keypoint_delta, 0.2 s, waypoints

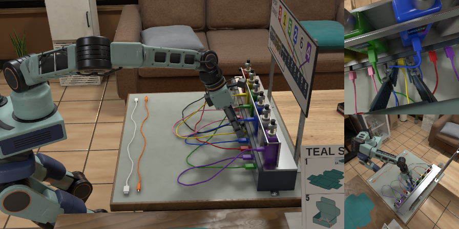R 200 785 1189, 42 91 1, 1 0 -100, 24. Base. Camera 1623, -1 52 85, 100 3 0

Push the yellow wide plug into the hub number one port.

R494485500501500505501500496 B500500500
